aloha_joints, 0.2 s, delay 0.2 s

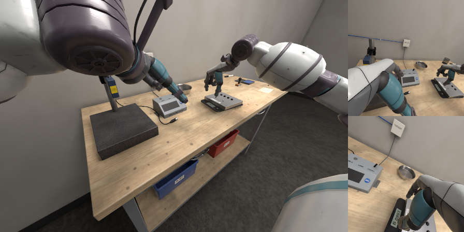R joints 16 85 40 108 77 -77 27, 642 -610 108, 0 3 -100, 98 -21 -1, 41, tips 22 16 153, 22 102 155, 9 54 93. L joints 143 22 -81 127 62 -69 128, 542 -246 225, -3 -68 -73, -100 5 -1, 85, tips 22 14 152, 21 -129 153, 9 -54 93. Torso joints 291. Camera 247 -52 360, 67 -49 -55, -59 -81 0
[2.493, 0.383, -1.409, 2.220, 1.077, -1.205, 2.233, 0.72, 0.022, 0.014, 0.152, 0.021, -0.129, 0.153, 0.009, -0.054, 0.093, 0.287, 1.487, 0.691, 1.879, 1.338, -1.349, 0.475, 0.35, 0.022, 0.016, 0.153, 0.022, 0.102, 0.155, 0.009, 0.054, 0.093, 0.291]

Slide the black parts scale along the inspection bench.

[2.499, 0.419, -1.393, 2.243, 1.120, -1.215, 2.203, 0.72, 0.021, 0.014, 0.152, 0.022, -0.129, 0.152, 0.009, -0.054, 0.093, 0.245, 1.529, 0.616, 1.972, 1.264, -1.282, 0.640, 0.31, 0.022, 0.018, 0.153, 0.022, 0.098, 0.155, 0.009, 0.054, 0.093, 0.291]
